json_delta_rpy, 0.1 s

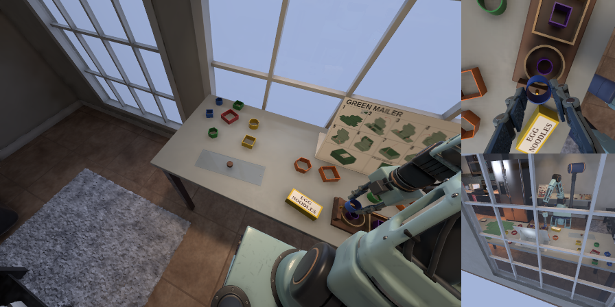R 351 -165 122, 0 1 -100, -86 -50 -1, 40. Base. Camera -15 164 710, 52 24 -82, 41 -91 0

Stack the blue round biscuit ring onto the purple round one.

{"arm": {"position": {"x": -1.6, "y": -8.4, "z": -5.2}, "rotation": {"roll": 0.0, "pitch": -0.1, "yaw": -0.4}, "grip": 0.22}}
